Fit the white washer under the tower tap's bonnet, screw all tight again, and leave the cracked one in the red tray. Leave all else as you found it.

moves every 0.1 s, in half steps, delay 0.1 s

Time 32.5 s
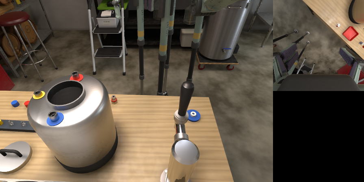C544 R498560413500600500417500444120e581532399

hold
B504498498
B515494493
B530489486
B543485479
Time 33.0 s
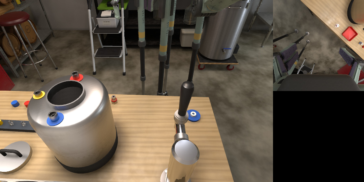C544 R498559410500600500417500445120e580532396

B552481475
B553480475
B550481476
B541485480
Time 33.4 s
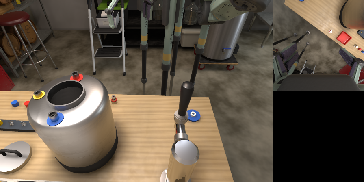C544 R495560391500600500413500451120e577532373

B529490486
B514495493
hold
hold
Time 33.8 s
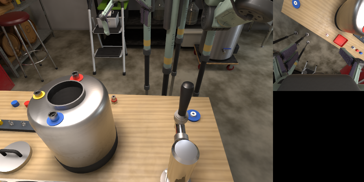C544 R493560382500600500411500454120e573532358

hold
hold
hold
hold
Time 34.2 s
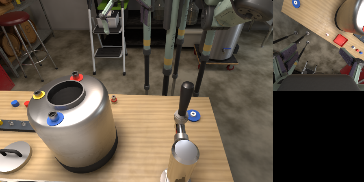C544 R493560382500600500411500454120e573532359

R504486495500508500460
R508474486500518500460
R519476464500528500460
R532486439500538500460
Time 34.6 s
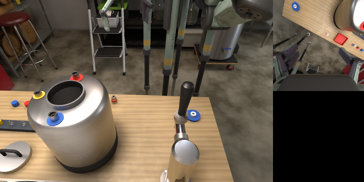C544 R494556380500600500407500463114e573532359

R543492418500548500460e545518486
R551496404500556500467e558506493
R556496400500560500500e563496499
R558496398498562499500e559492504
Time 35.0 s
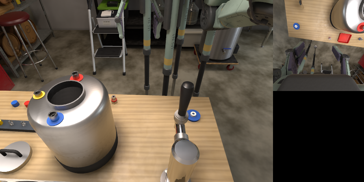C544 R504554362500600501400500499080e582535356

R557496396498562499500e551490508
R556496394498562499500e544492508
R552494402498560499500e532492507
R551494408498556499500e524492508
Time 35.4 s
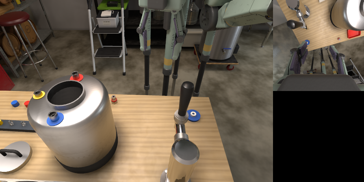C544 R516553339500600501410500544070e593534357

R545496416500550500500e517492507
R541498424499546502500e512496504
R530506443497536500500e507502500
R521514458498526499500
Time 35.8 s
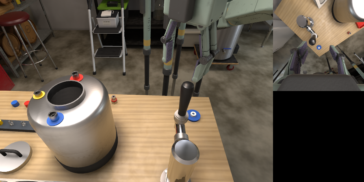C544 R526553322499600501431499572070e597533358

R512520474498516499500
R504520491
R501514498
R500508500
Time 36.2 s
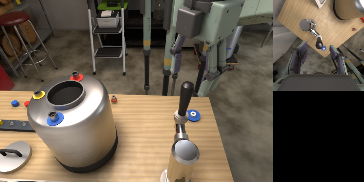C544 R528557317500600501438500579070e599535357

hold
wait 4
R499498502
hold
hold
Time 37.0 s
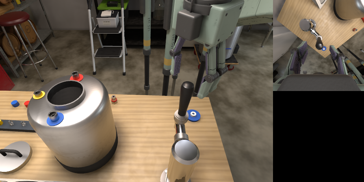C544 R528557318500600500438500579070e599536357

hold
R499518504500500500470
R498534509
R499546504
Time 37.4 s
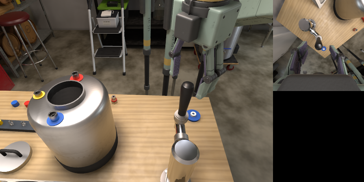C544 R528560318500600500438500579067e600536357

R502546501
R500536500
R500524500500500500470
R500510500500494500500
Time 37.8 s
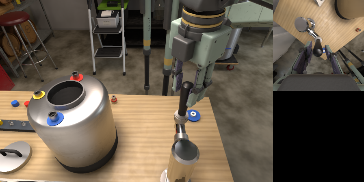C544 R528568319500600500438500579038e603541355

R500502500500490500500
R500500500500492500500
hold
hold
